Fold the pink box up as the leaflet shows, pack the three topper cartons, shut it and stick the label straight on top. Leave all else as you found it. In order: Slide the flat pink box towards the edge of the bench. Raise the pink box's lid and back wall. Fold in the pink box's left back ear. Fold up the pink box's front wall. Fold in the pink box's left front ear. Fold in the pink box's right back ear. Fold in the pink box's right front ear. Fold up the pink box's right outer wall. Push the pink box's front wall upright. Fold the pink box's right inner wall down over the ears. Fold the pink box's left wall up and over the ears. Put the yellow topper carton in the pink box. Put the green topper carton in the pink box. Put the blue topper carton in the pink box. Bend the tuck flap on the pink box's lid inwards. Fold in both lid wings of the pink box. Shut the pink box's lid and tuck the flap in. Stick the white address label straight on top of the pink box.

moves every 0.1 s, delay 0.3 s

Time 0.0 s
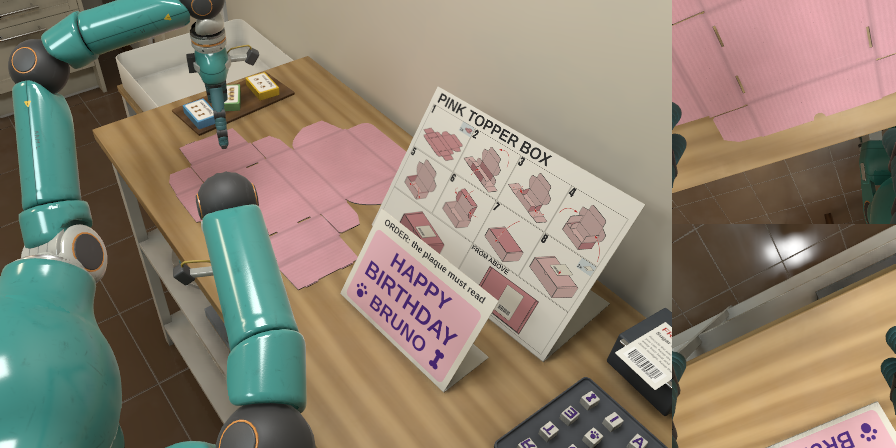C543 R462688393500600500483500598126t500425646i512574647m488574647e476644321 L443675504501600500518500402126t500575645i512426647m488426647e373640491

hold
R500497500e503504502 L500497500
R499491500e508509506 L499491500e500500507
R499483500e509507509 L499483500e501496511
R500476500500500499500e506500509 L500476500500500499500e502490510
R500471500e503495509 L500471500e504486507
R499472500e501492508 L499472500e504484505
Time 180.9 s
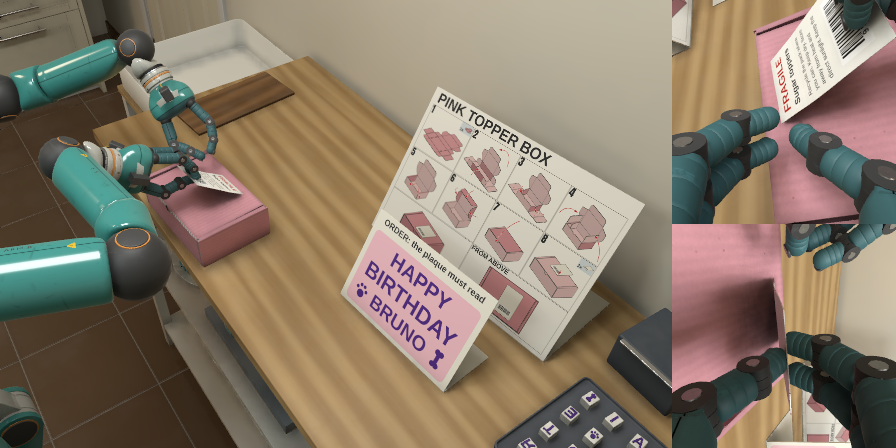C543 R428693480571553546542416533000t500495645i512507646m488508646e429656392 L432696505553567448416535459006t500512646i512489647m488489647e330679528

R497511498t500510496i500491496m500490495 L512513483
R499504499501500499500 L508516488
L504515494
R500500500 L501511498
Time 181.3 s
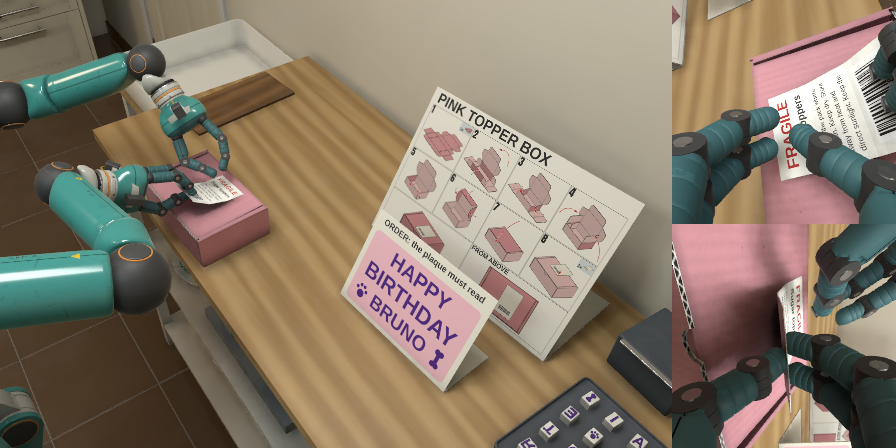C543 R425701478573549548539413530000t500495645i512507646m488508646e427663392 L439699494553567448416535459006t500512646i512489647m488489647e336680522

L500509501500499499500
L500511501
L500511501
Lt500502501
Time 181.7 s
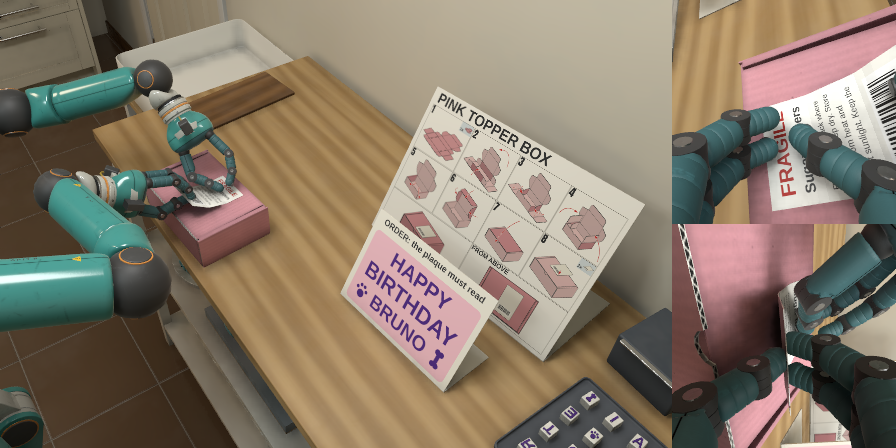C543 R425702478573548548538412530000t500495645i512507646m488507646e427663391 L441704491554567448416536459005t500511645i512489647m488489647e337682520

Lt500503501
hold
Rt500508496i500493497m500493497 Lt500504502m500501500
Rt500503499i500498499m500498499 L500512502
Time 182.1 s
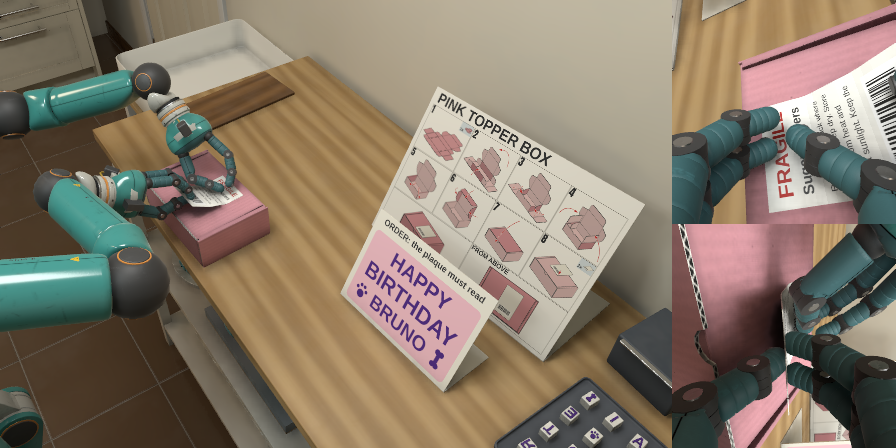C543 R425702478573548548538412530000t500495645i512507646m488507646e427664391 L441705491555566449417537458004t500510645i512489647m488488646e336683519

R500498501t500499500i500501500m500501500 L500513502t500505502
Rt500498500i500502500m500502500
R501498501t500496500i500503500m500503500 L500513502t500506503
Rt500496500i500504500m500505500
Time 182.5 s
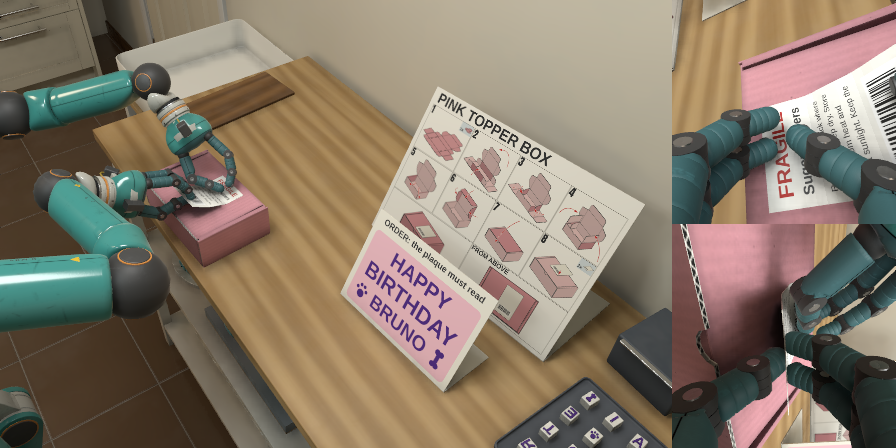C543 R425702478573548548538412530000t500494646i512508646m488508646e427664391 L441705491555566448417537458004t500510645i512489647m488488646e336683519

R501498500t500488499i500509500m500510500 Lt500507503m500502501
R501498500t500487499m500507500
Rt500488498 Lt500508503
R499498499 Lt500508503
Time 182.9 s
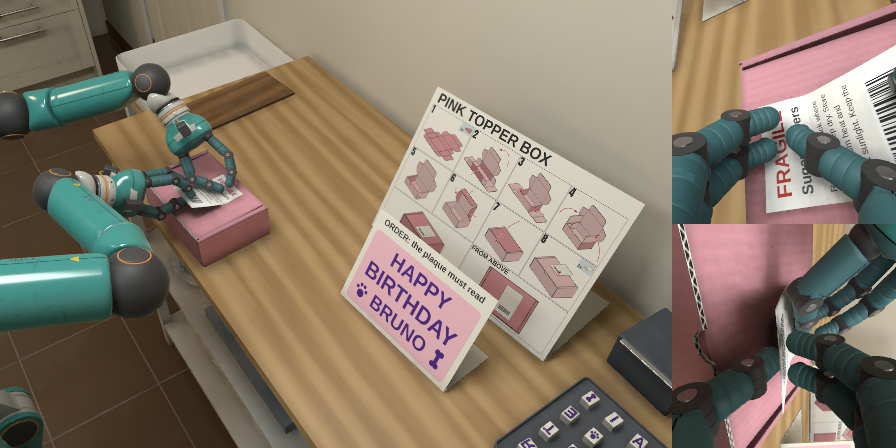C543 R425702478573548548538412530003t500490646i512510646m488510646e427663391 L441705491555565448417537458004t500510645i512489647m488488646e336683519

R497499498e501496502 L500514501t500508503
R496499497t500500499m500501501 Lt500508503
R495499496t500502499 Lt500508503
R495499496t500503499
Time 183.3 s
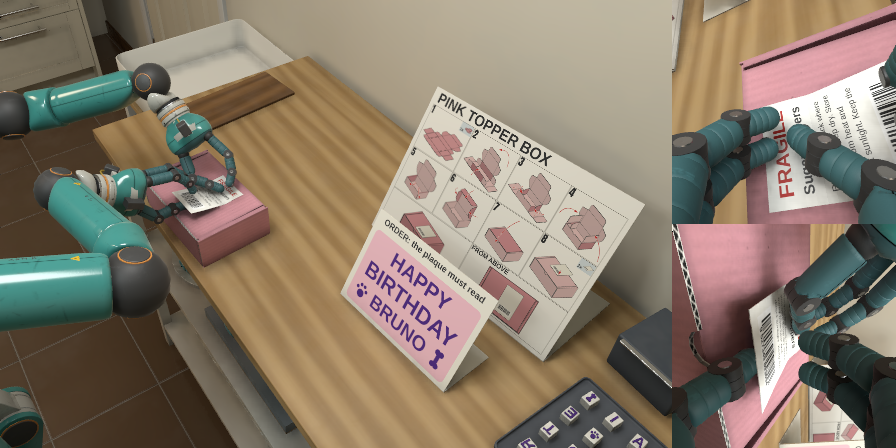C543 R425701478573548548538412529024t500476645i512518646m488517646e427663391 L441705491555565448417537458005t500511645i512489647m488489647e336683519

R494499495t500504499 Lt500509504
R493499496t500505499
R493499496t500505499
Rt500505499
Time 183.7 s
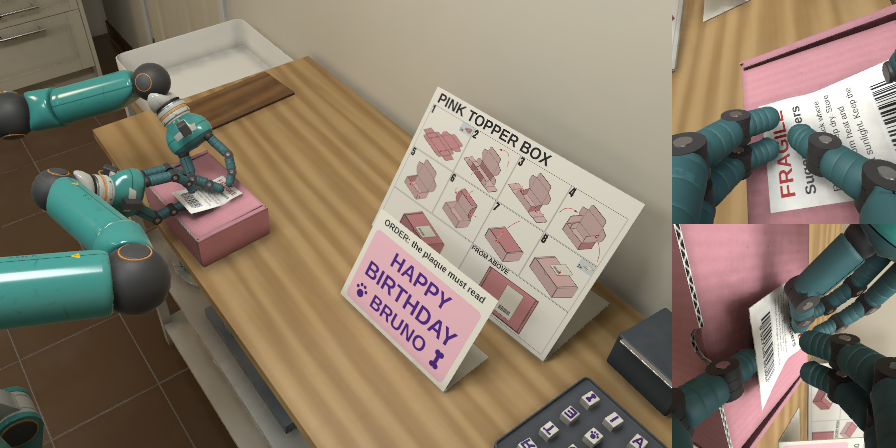C543 R425701478574547548538412529025t500476645i512518646m488518647e428662392 L441705491555565448417537458005t500511645i512489647m488490646e336683520

Lt500509503m500499500
Rt500504498
hold
Lm500499501
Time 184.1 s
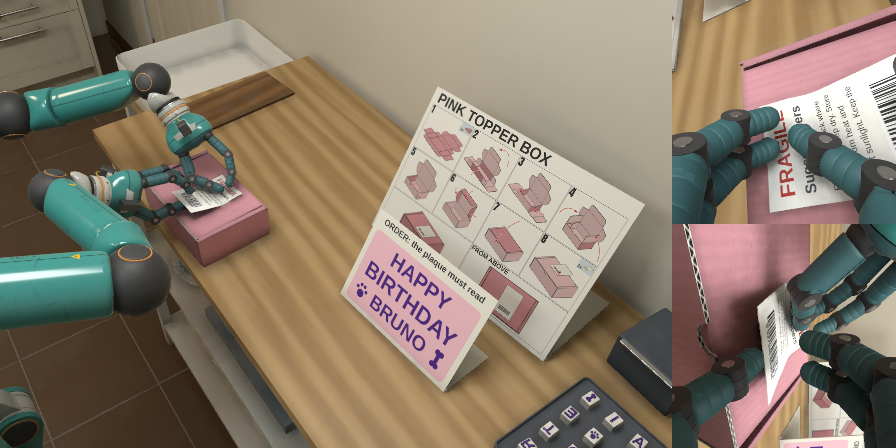C543 R424701477574547548537412529022t500479646i512518646m488518647e428663392 L441704491555565448417537458005t500511645i512489647m488490647e336683520

R499500499t500499500 Lt500510504
Rt500498501 Lt500511504
R500501499
Rt500499501
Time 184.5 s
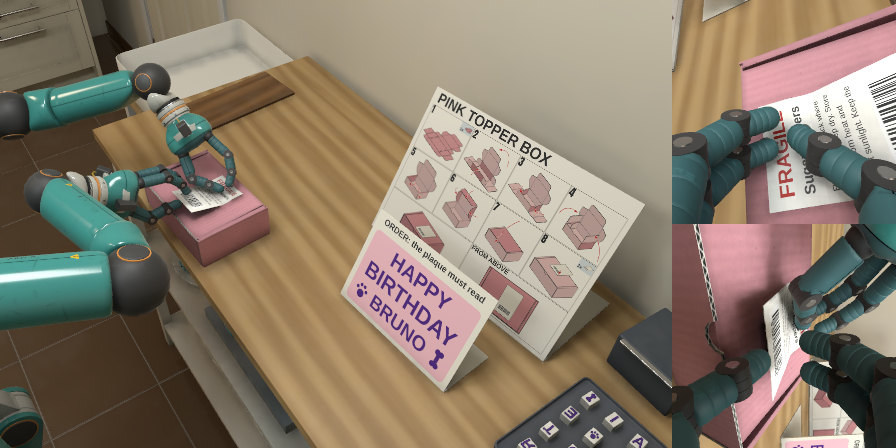C543 R422700476573548548538412530018t500483644i512518646m488518647e427663392 L441705490555565448417537458005t500511645i512489647m488489646e336683519

R500501499 Lt500511504
Lt500512504
hold
hold
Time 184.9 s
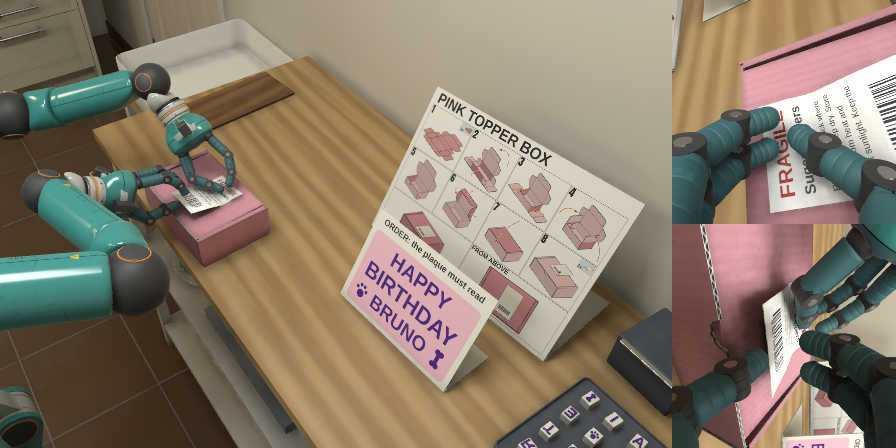C543 R422700476573548548538412530020t500481645i512518646m488518647e427663392 L441705491555565448417537458005t500511645i512489647m488489646e336683519

hold
Lt500513504m500498501
R502501501
hold
R502501501
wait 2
R498500497
R494499492
R490496487 Lm500497501
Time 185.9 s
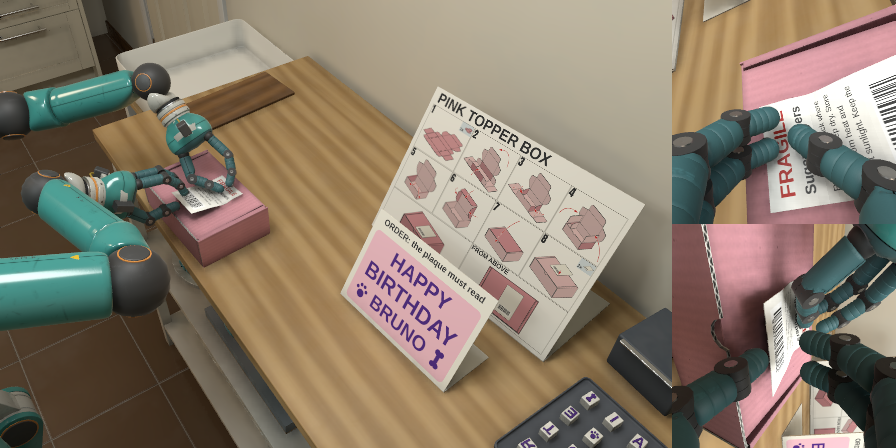C543 R422700476573548548538412530020t500481645i512518646m488518647e427663392 L441705491555565448417537458005t500511645i512489647m488490646e336683519

R489493482 L500512502
R497487473500498500500e508490481 L500503501
R508482465500497500500e513481464 L498493500
R519482462500496500500e513476449 L491490495m500501500
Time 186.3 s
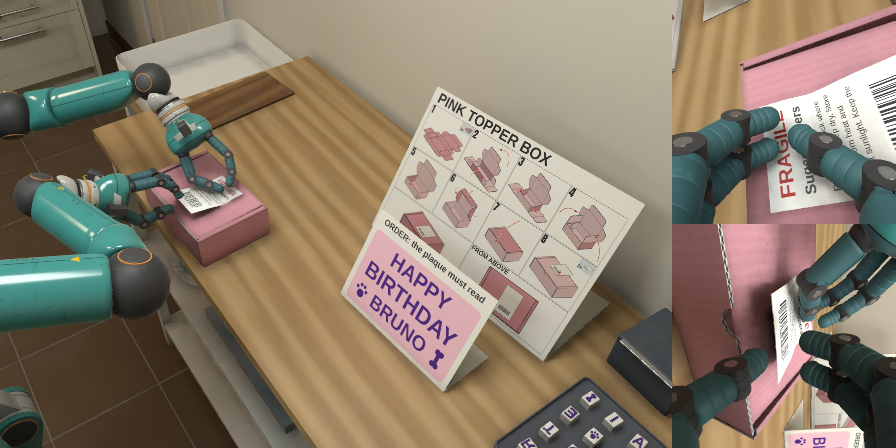C543 R419699472573548548538412530020t500481645i512518646m488518647e428663391 L441705491555565448417537458005t500511645i512489647m488490646e336683519

R525485463500495500500e510475438 L485492489t500504501
R531490465500495500500e504474432 L485502489t500493498m500502499
R535494467500496500500e497474431 L491510493t500490497
R539496469500496501500 L496515497t500491497
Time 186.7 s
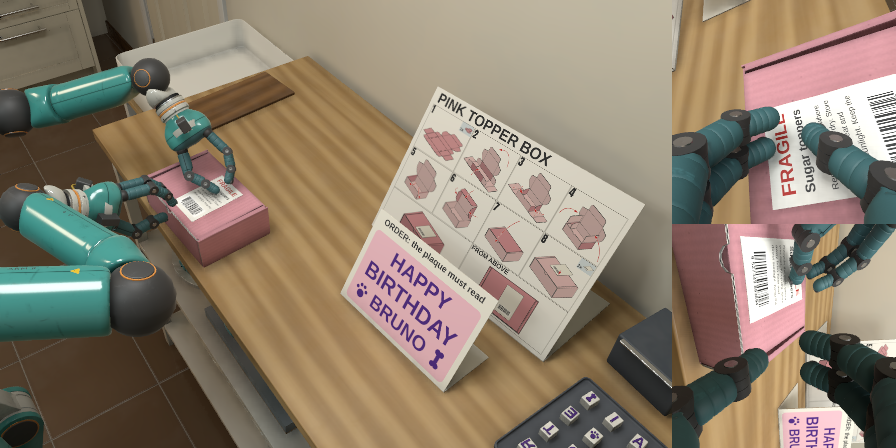C543 R421693459571548551537412531020t500481645i512518646m488518647e432657377 L440702490554567449417536458017t500522649i512489647m488487647e336682521

R539497470499495501500 L499516499
R539497470500495500500 L499512500
R536498473500496500500 L500508501
R524499483500497500500 L500500502
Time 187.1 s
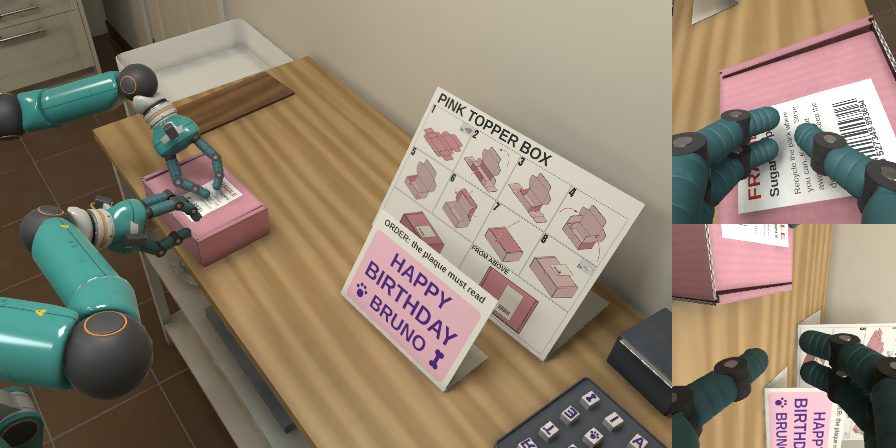C543 R435689444567548556534412533020t500481645i512518646m488518647e431646348 L436704487555567449417536458008t500514646i512489647m488489646e332686521

R509500495 L498492500
L488488492t500502501
L478491483
L477502482
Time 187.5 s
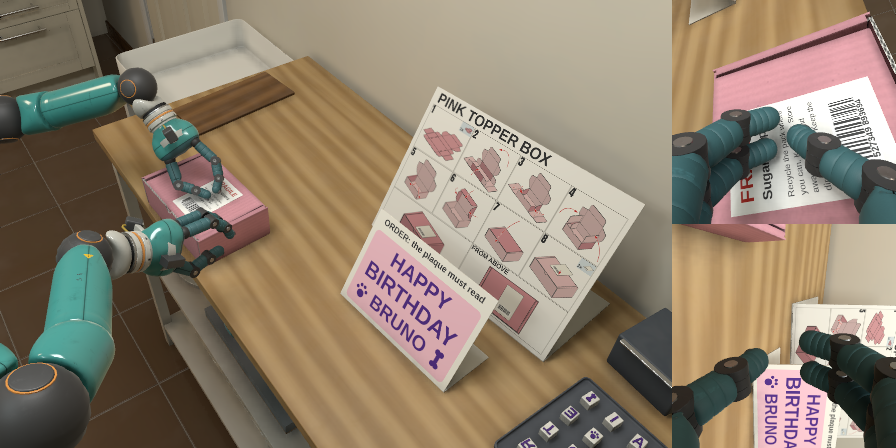C543 R449687433564548560532412536020t500481645i512518646m488518647e422637327 L435705487554567449417536458005t500511645i512489647m488489646e332686522

L484510487
L492515494
L498516498
L500511500
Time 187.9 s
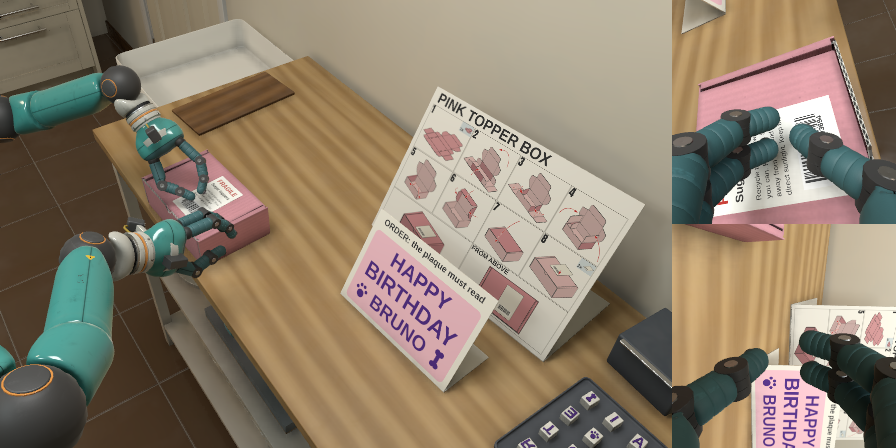C543 R449687433564548560532412536020t500481645i512518646m488518647e422637327 L427702481555567449417536458006t500512645i512489647m488489646e326690523

L500506501t500501501
L501497501t500502501
L501488501
L501487500
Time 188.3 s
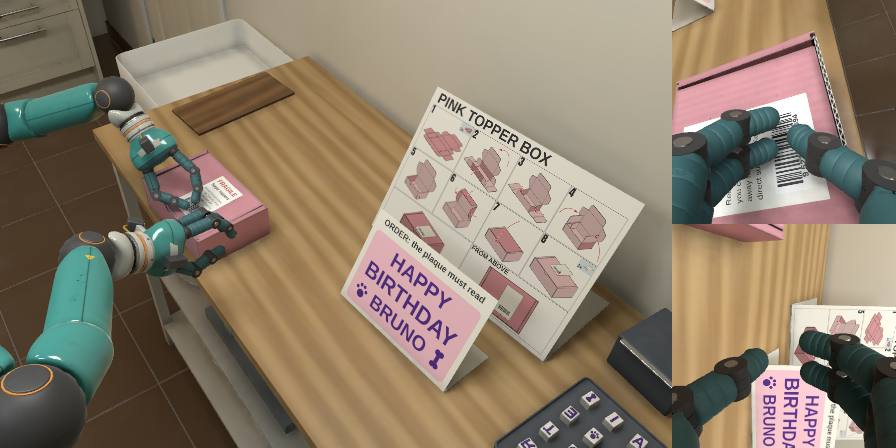C543 R448687433564548560532412536020t500481645i512518646m488518647e422637328 L426705480555566449417537458005t500510645i512489647m488488646e324691523

hold
hold
hold
hold
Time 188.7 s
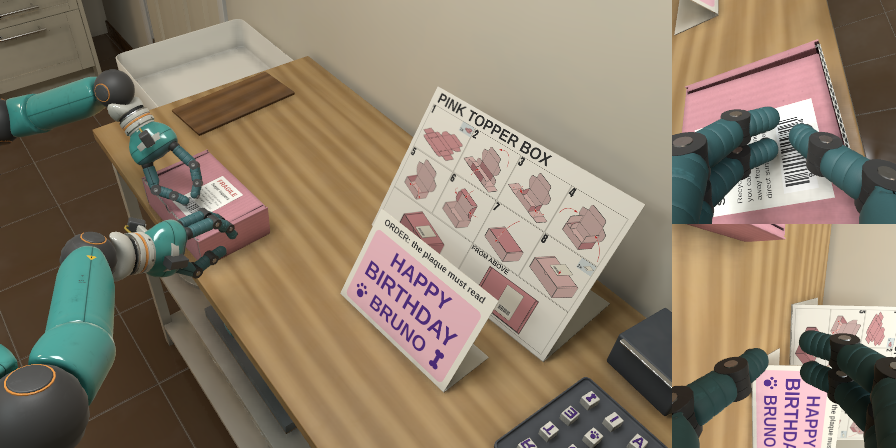C543 R449687433564548560532412536020t500481645i512518646m488518647e422637328 L426702480554567449417536458006t500512645i512489647m488489646e326689523

hold
R499501500
R498501500
hold
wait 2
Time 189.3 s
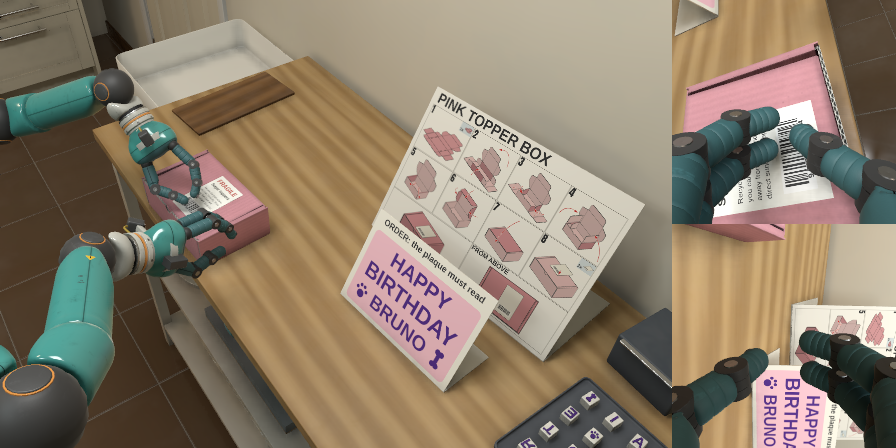C543 R448687433564548560532412536020t500481645i512518646m488518647e422637328 L426701480554567449417536458006t500512645i512489647m488489646e326689523

R506500491t500491500i500508500m500508500 L490483511497494502500t500508500i500492500m500491500
R513500482t500483500i500517500m500517500 L478466522493488504500t500517500i500483500m500483500
R515498478t500478500i500522500m500522500 L467466529492486504500t500524500i500477500m500476500
R514499479 L461479531492486504500t500523500i500476500m500476500
R515500479 L458486534492485504500t500516500
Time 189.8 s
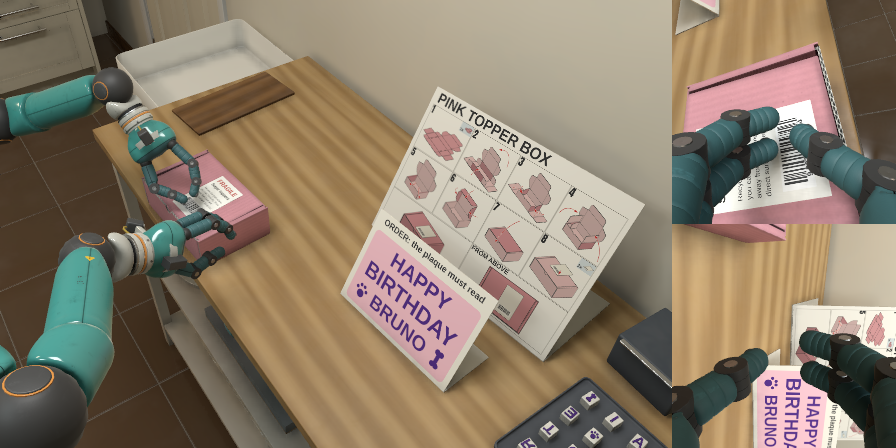C543 R450687430564548560532412536026t500477646i512521646m488521647e420635324 L424696483556566451419533452013t500516646i512486647m488486646e322688527

R515499480 L457489533492485505500
R515499479 L456491533492485505500
R515499479 L455492533492486504500
R515499479 L455493533493486504500
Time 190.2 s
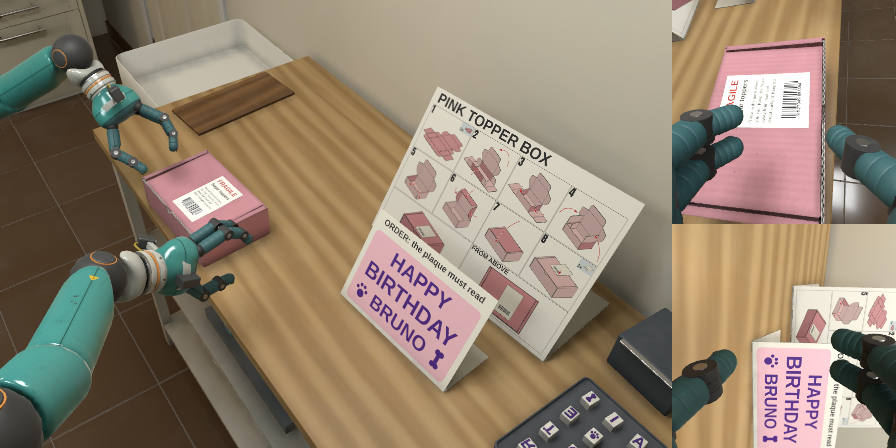C543 R456687421564548560532412536064t500459645i512540646m488540647e413631316 L407687497563564456430522432062t500540646i512462647m488461646e305688534

R514499481 L456493533493486505500
R509500488 L456493533492485505500
R503500495 L459493530493486504500
L474496519496492502500
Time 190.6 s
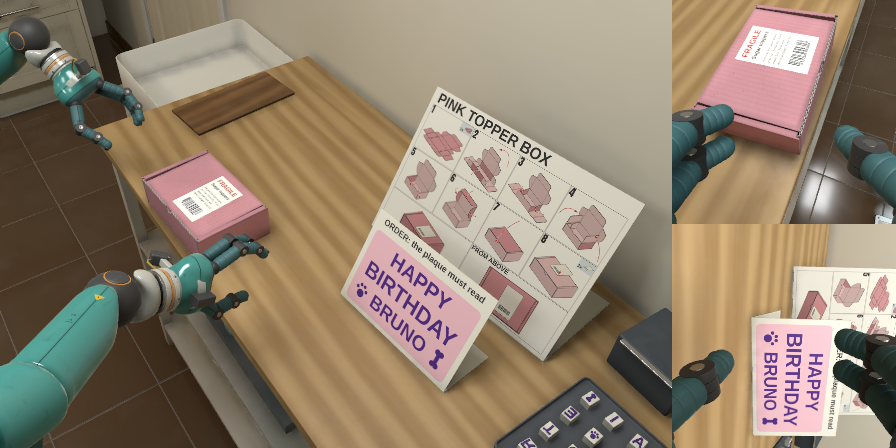C543 R461686413564548560532412536065t500458645i512541646m488541647e409627312 L391684510567564462444511418065t500542646i512460647m488459646e288687537

L491499507498497501500
hold
L502500500
hold
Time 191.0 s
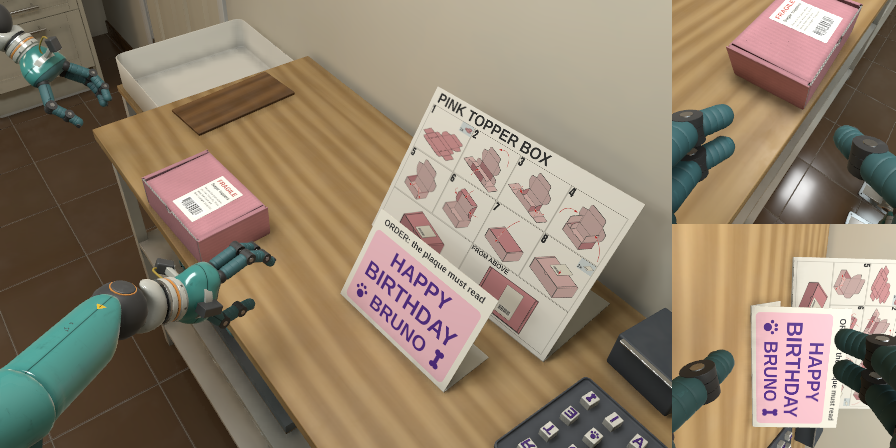C543 R463686410564548560532412536065t500458645i512541646m488541647e406626310 L375681523570564469459500409066t500542646i512459647m488459646e271684537

hold
hold
R500500501
L500500500
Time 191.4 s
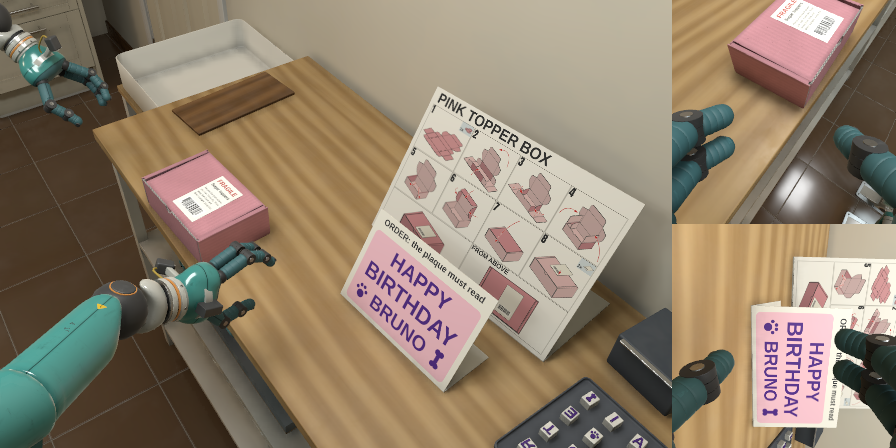C543 R463686410564548560532412536065t500458645i512541646m488541647e407626311 L375681523570564469460499408066t500542646i512459647m488459646e271684537

hold
hold
L519503489501504500500
L539506479502508499500
L548508474502509499500
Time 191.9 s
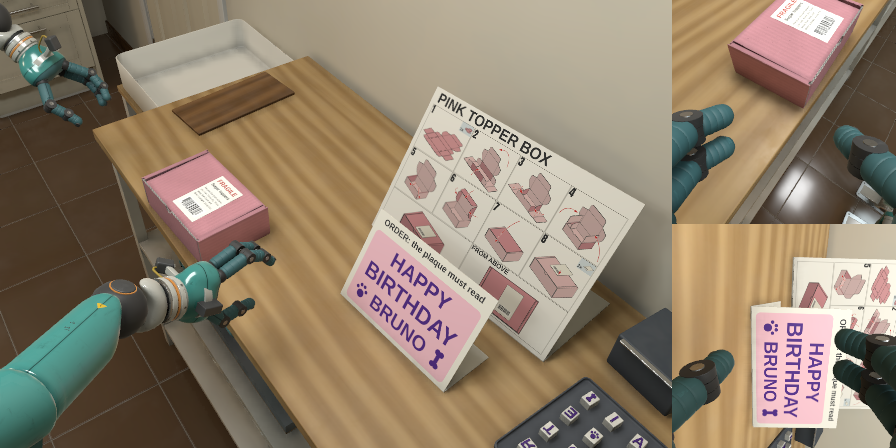C543 R463686410564548560532413536065t500458645i512541646m488541647e407626311 L375681523570564469460500408066t500542646i512459647m488459646e271684537

L547508473502508499500
L546507473503508499500
L546508474503508499500
L546509474502508499500
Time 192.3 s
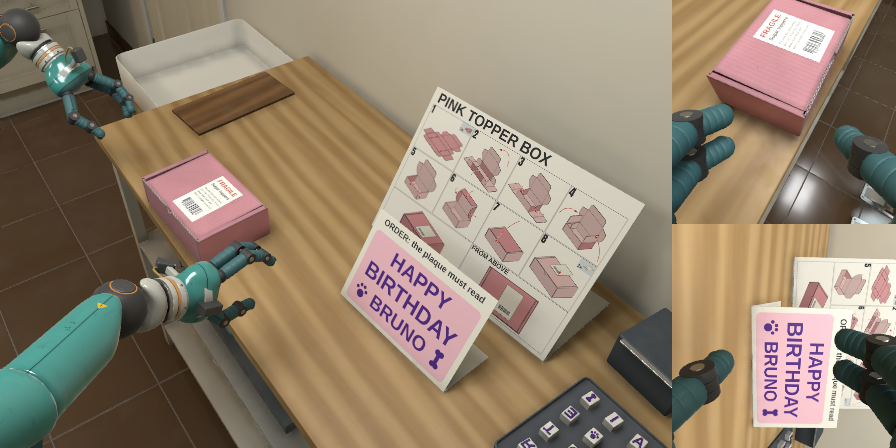C543 R464686410564548560532413536065t500458645i512541646m488541647e407626311 L390684514567565463450502413066t500542646i512459647m488459646e285685539

L546509473502509499500
L546510473502509499500
L545513473502508499500
L542518472503508499500
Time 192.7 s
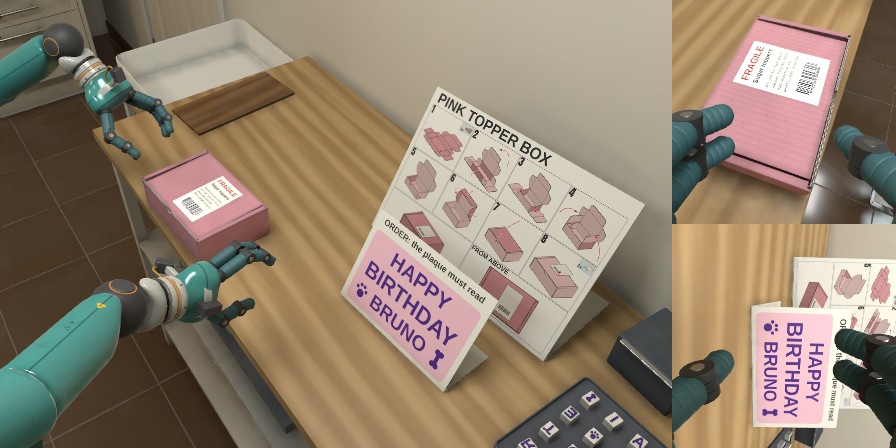C543 R464686410564548560532413536065t500458645i512541646m488541647e407626311 L412688500562565456438506422066t500542646i512459647m488459646e311685534

L539522472503508499500
L534525474502507499500
L528527477502507499500
L516521486
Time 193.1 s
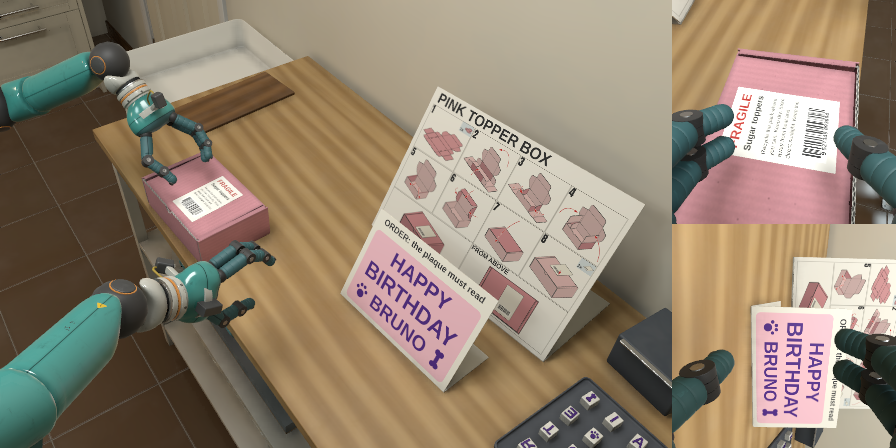C543 R464686410564548560532413536065t500458645i512541646m488541647e407626311 L428694489557566452430509429066t500542646i512459647m488459646e325685528

L505514496
L500510501
L499509500
L499508500
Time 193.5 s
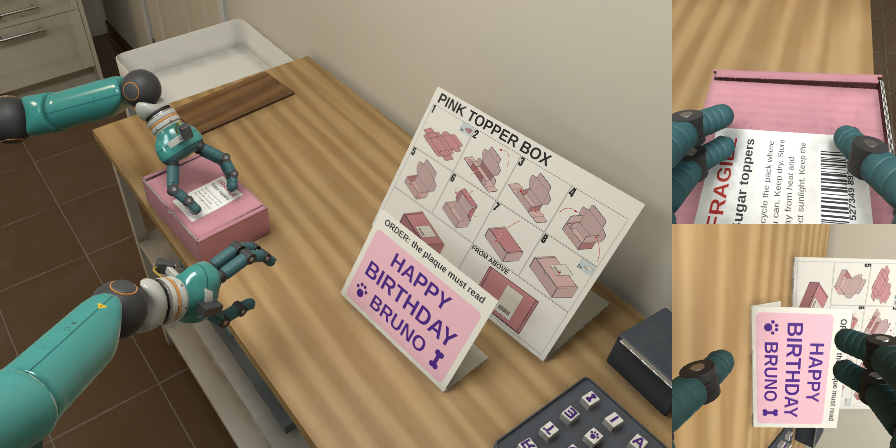C543 R464686410564548560532413536065t500458645i512541646m488541647e407626311 L438704481554567449424511435066t500542646i512459647m488459646e335686519

Lm500500501
R501500500 L500508501t500501500
hold
hold
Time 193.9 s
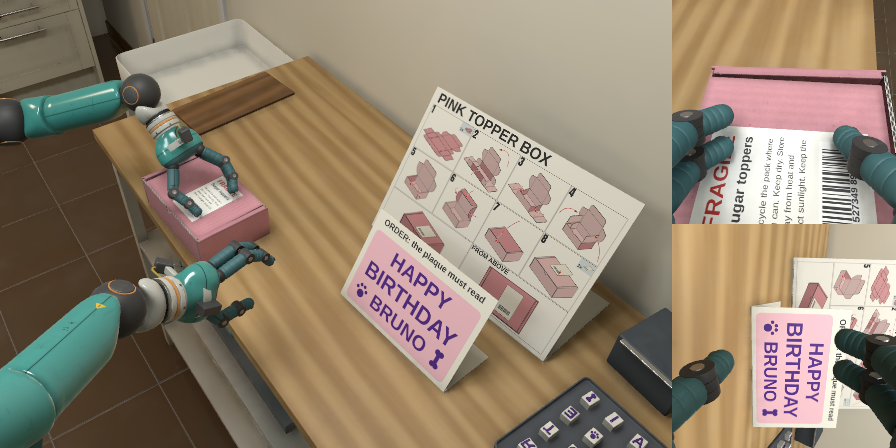C543 R463686410564548560532413536065t500458645i512541646m488541647e407626311 L438705481555566449425512435065t500541646i512459647m488459646e334686518

hold
Lt500501500
hold
R502499500
hold
Lm500500502
hold
Lm500499502
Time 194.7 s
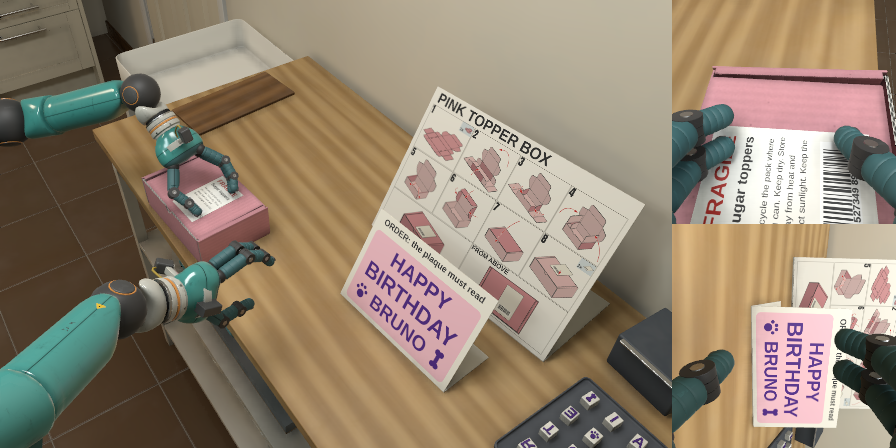C543 R463686410564548560532413536065t500458645i512541646m488541647e407626311 L438705481555566449425512435066t500542645i512459647m488459646e334687519

L500507500m500499501
L500498500
L498486502
L488471511498497502500m500499500
L475462522497494501500m500500499
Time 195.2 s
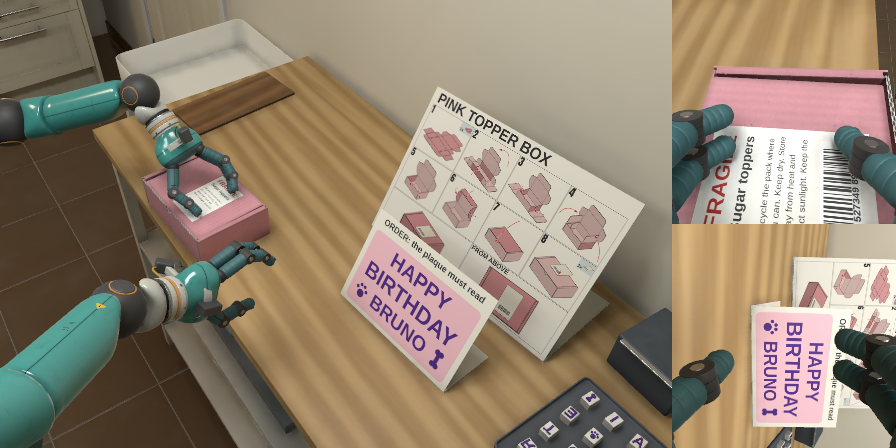C543 R463686410564548560532413536065t500458645i512541646m488541647e407626311 L438705481555566449425513435066t500542645i512459647m488460647e334686519

L463468529497493501500
L457477531497492501500
L454485531497492501500
L453489531497493501500
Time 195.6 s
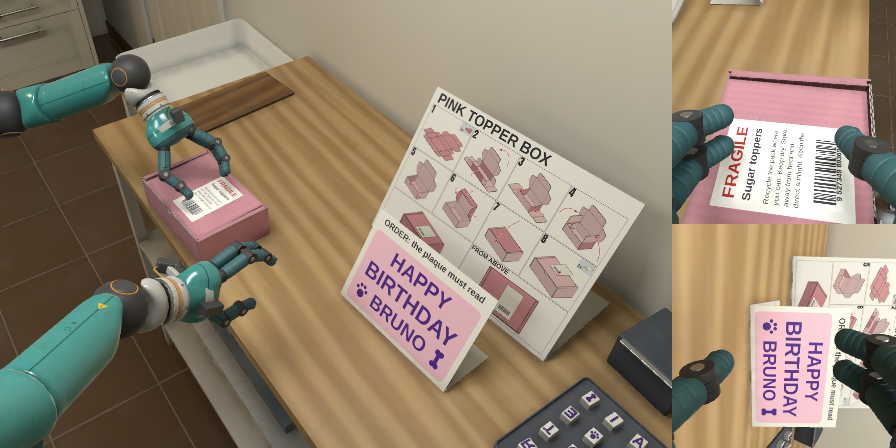C543 R464686410564548560532412536065t500458645i512541646m488541647e406626310 L433694486556566450428510432066t500542645i512459647m488459647e331684524

L453491531497493501500
L453493530498493502500
L452493531498492502500
L452493531497492501500
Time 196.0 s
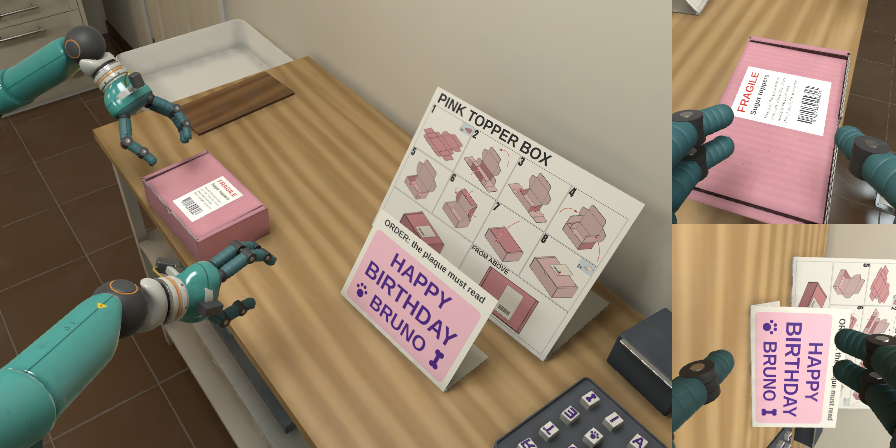C543 R464686410564548560532412536065t500458645i512541646m488541647e406626311 L412686501562565455437506422066t500542645i512459647m488459647e308685535

L453494531497493501500
L456494529498493501500
L473496517
hold
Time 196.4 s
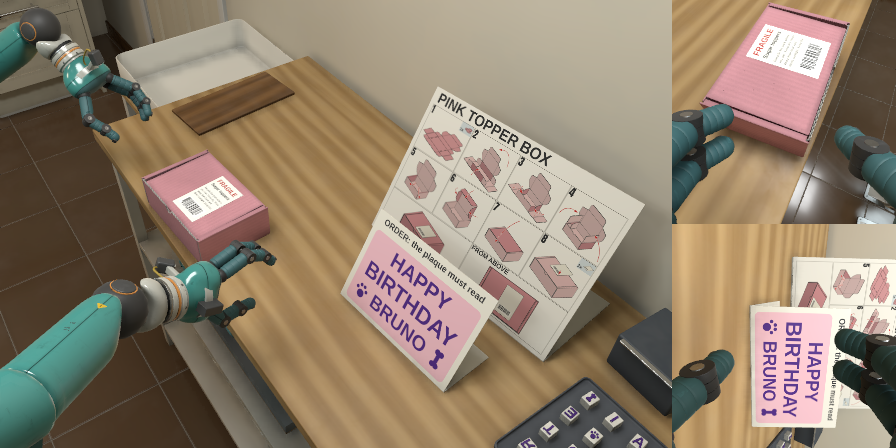C543 R464686410564548560532412536065t500458645i512541646m488541647e406626311 L391682515566564461447502415066t500543645i512459647m488459647e286684539

L501500500
hold
hold
hold
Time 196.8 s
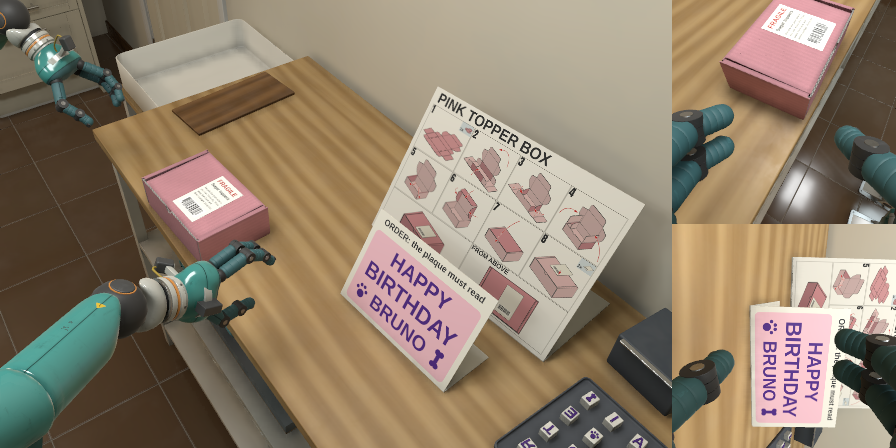C543 R464686410564548560532412536065t500458645i512541646m488541647e406626311 L381681522567564463452501413066t500543645i512459647m488459647e279683539

hold
R499501500
hold
hold
hold
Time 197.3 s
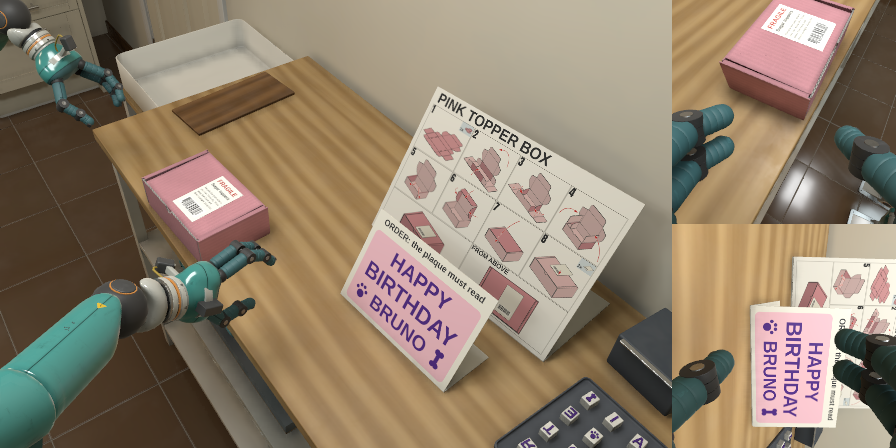C543 R464686410564548560532412536065t500458645i512541646m488541647e406626311 L382681522567564463451501413066t500543645i512459647m488459647e279682540

hold
hold
hold
hold
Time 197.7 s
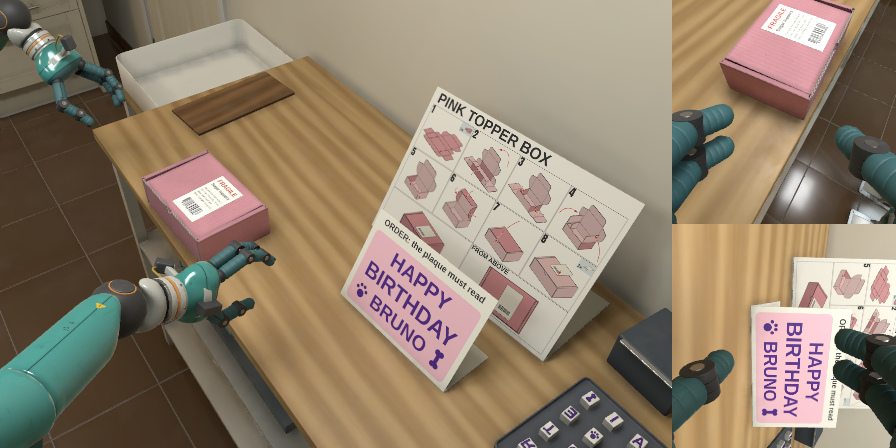C543 R463686410564548560532412536065t500458645i512541646m488541647e406626311 L382681522567564463451501413066t500543645i512459647m488459647e279682539

hold
hold
hold
hold
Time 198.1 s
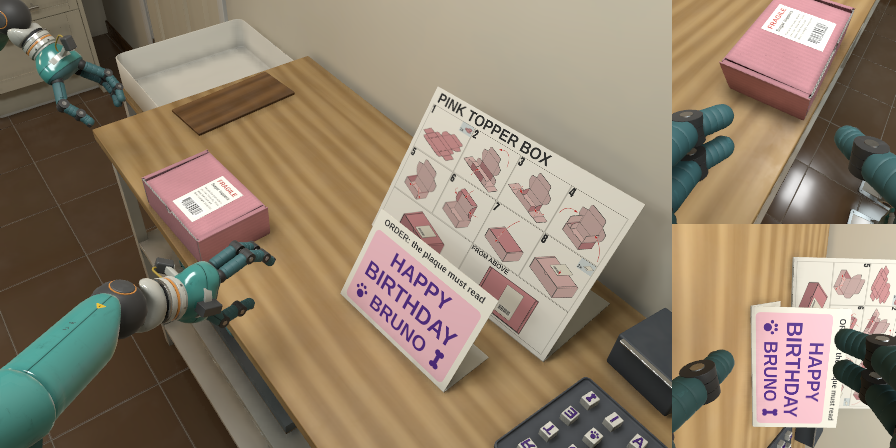C543 R463686410564548560532412536065t500458645i512541646m488541647e406626311 L382681522567564463451501413066t500543645i512459647m488459647e279682540

done
